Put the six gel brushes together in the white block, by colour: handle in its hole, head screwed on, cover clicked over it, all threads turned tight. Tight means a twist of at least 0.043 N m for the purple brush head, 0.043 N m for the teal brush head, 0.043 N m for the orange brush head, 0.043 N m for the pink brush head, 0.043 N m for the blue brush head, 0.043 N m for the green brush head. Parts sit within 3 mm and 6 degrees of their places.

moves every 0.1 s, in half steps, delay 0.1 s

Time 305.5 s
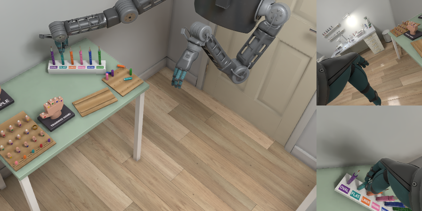C550 R392860638500599489495511599006t514537624i524558626m506557625r490543556e478802653 L543816558500600500553500585096t515512623i521394624m504394625r487393622e617835589

R500500500500462500500t500498500i500503500m500503500r501499500
R500500500500432500500t500497500i500504500m500504500
R502502501500410500500e532576582
R500500500500398500500
R498500499500392500500t500499500r500499504
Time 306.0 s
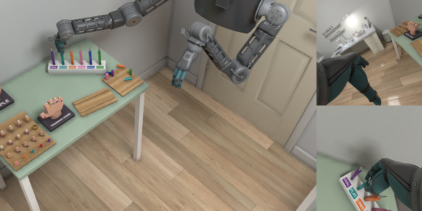C550 R393860638505599490446511584013t514533624i524562626m506561625r491542556e483815664 L544816558500600501553500585096t515512623i521394624m504394625r487393622e617835589

R498500499500390500500t500499500r499499505
R500500500498390499500r499500507
R500500500498390499500t501499500m501501500r500499506
R500498500498390499500
R498498499498390499500r500499503
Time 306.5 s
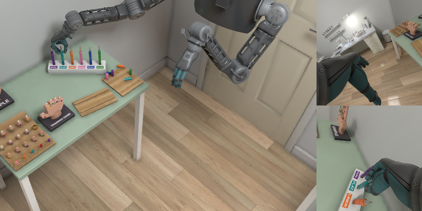C550 R393860638510599500401510502015t515532624i524562626m506562625r490541564e488821687 L543816558500600501553500585096t515512623i521394624m504394625r487393622e617835589

R498498499498392499500
R498500499497394501500
R499500497498394499500
R498500499498396499500
R497498501498410499500
